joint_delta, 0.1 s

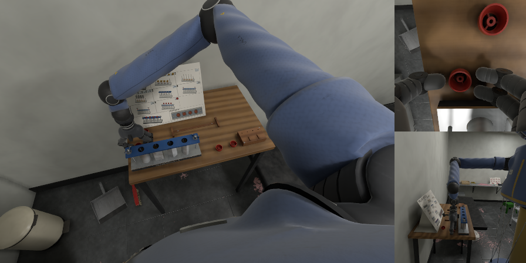R joints 90 11 -117 98 -63 -4 -81, 679 72 9, 1 1 -100, -22 -98 -1, 43, tips 0 -34 158, 15 32 160, -15 32 160. Torso joints 825. Head -22 53. Camera 127 -31 782, 55 -23 -81, -38 -92 0

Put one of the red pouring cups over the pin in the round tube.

R500500500500500499500498t500503500i500498500m500497500
